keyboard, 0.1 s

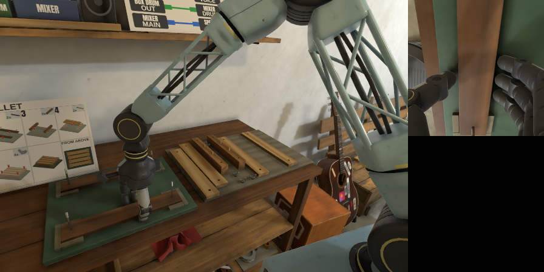R -170 503 509, -4 100 1, -49 -2 87, 60, tips 0 -43 175, 30 40 178, 0 41 178, -30 41 178. Base. Camera 546, 3 45 89, 100 -6 0

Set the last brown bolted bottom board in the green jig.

> d1 r5 w1
